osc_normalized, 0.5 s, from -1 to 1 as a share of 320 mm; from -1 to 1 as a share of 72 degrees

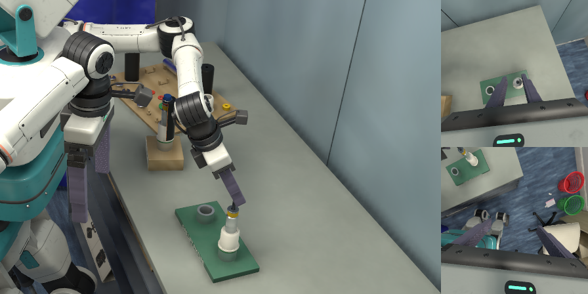R 300 -280 1151, 0 0 -100, 0 -100 0, 128. L 545 10 963, 42 18 -89, 40 -92 0, 40. Base. Camera 557 -1138 1864, -4 83 -56, 99 12 10

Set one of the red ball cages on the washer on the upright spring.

[0.000, 0.000, 0.000, 0.000, 0.000, 0.000, -1.00, -0.071, 0.365, 0.032, 0.003, -0.001, -0.117, 0.37, 0.000, 0.000, 0.000]
